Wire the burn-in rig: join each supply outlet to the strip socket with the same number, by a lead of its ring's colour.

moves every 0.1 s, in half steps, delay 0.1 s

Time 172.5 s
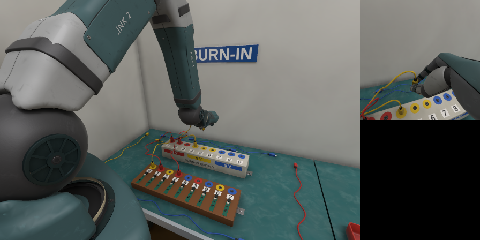C523 R522589425484577562590487541000t517536624i516558626m507545562e492474353

R502558499
R502530499
hold
hold
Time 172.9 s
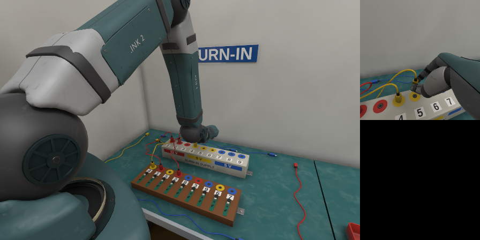C523 R523599425484577562590487540000t517536624i516558626m507545562e494480357

hold
hold
R499512498
R498522497499498498500
R499526498
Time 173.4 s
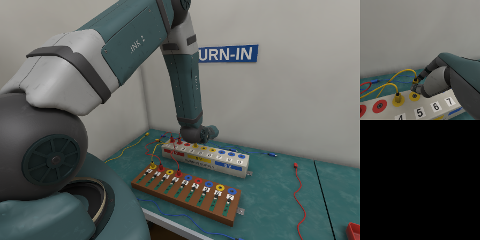C523 R523601425484577562590487541000t517536624i516558626m507545562e495482358

R500522500
R499518498
R500512500
R500510500
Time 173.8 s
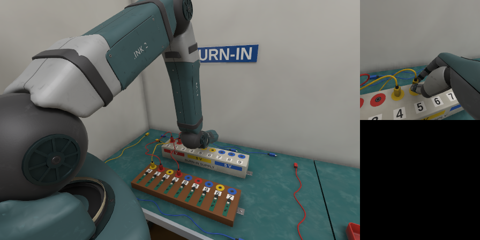C523 R522605424484577561590486541000t517536624i516558626m507545562e496485359

R499510498
Rt500513496i502486495
Rt500515495i503483494
R500506500t500517494i503481493
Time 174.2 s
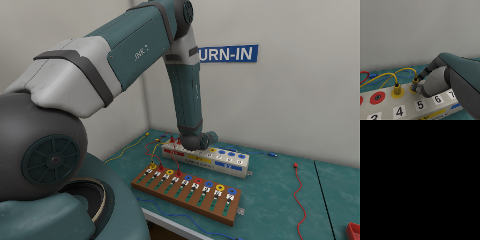C523 R522606424484577561590486541000t517537624i516558626m507545562e496486360

Rt500519493i503479492
Rt500521492i502477490
Rt501522491i500476489
Rt503522491
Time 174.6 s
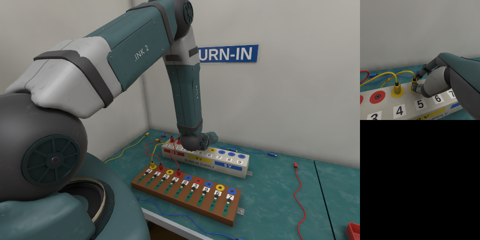C523 R522606424484577561590486541000t515537624i520557626m507545562e496486360

Rt505522491
hold
hold
Ri504478490
